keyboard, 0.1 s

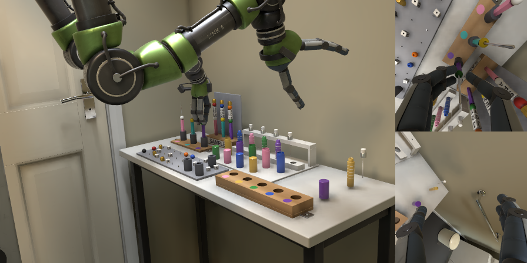R 267 116 927, 78 58 26, 61 -79 -5, 126, tips 0 -75 146, 12 74 147, -12 74 147. L -1 307 1439, 2 100 5, 43 -5 90, 16, tips 0 17 145, 12 -16 146, -12 -16 146. Base. Camera 416, -2 24 97, 100 7 0

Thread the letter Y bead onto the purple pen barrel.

L> r8
